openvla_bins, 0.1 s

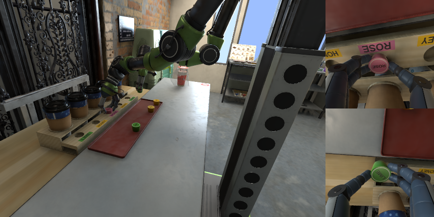R -147 -135 1078, -24 87 43, -9 42 -90, 30, tips 0 -24 145, 12 24 147, -12 24 147. L -284 4 871, -21 84 51, -50 35 -79, 32, tips 0 25 145, 12 -25 146, -12 -25 146. Base. Camera 438, 7 -90 -43

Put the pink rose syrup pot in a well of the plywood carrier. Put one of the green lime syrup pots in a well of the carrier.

128 128 128 128 128 128 32 128 128 128 128 128 128 128 128 128 128 128 128 128 128 128 77 128 129 128 128 127 128 128 127 128 128 128 128
